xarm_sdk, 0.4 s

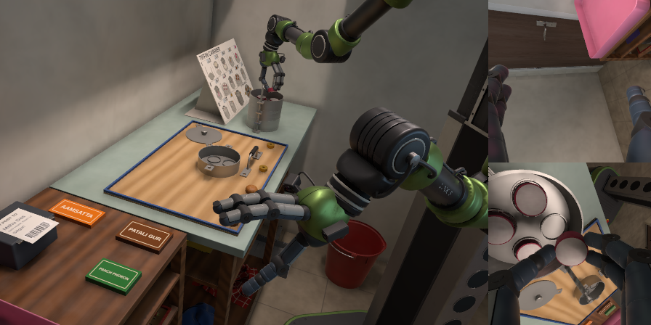R 217 -764 178, -13 45 -88, -50 74 45, 30, tips 0 -23 145, 12 24 146, -12 24 147. L 565 316 324, 92 19 -34, -33 -6 -94, 126, tips 0 75 145, 12 -74 147, -12 -74 147. Base. Camera 672 670 663, -22 -84 -49, -97 19 12
right.set_servo_cartesian([216.8, -763.7, 178.5, 152.8, 7.6, -150.0])
right.set_gripper_position(201)
right.move_thumb(0.0, -23.2, 145.1)
right.move_index(11.5, 23.6, 146.4)
right.move_middle(-11.5, 23.8, 146.5)
left.set_servo_cartesian([565.2, 316.5, 324.3, -109.7, 0.2, -78.7])
left.set_gripper_position(850)
left.move_thumb(0.0, 75.2, 145.4)
left.move_index(11.5, -74.1, 146.5)
left.move_middle(-11.5, -74.1, 146.5)
base.move(0.0, 0.0, 0.0)

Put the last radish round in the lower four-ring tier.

right.set_servo_cartesian([218.3, -763.8, 141.8, 153.1, 7.9, -149.9])
right.set_gripper_position(100)
right.move_thumb(0.0, -15.0, 142.8)
right.move_index(11.5, 16.7, 144.6)
right.move_middle(-11.5, 17.0, 144.7)
left.set_servo_cartesian([565.2, 316.2, 324.4, -109.7, 0.1, -78.7])
base.move(-0.1, -0.1, 0.0)
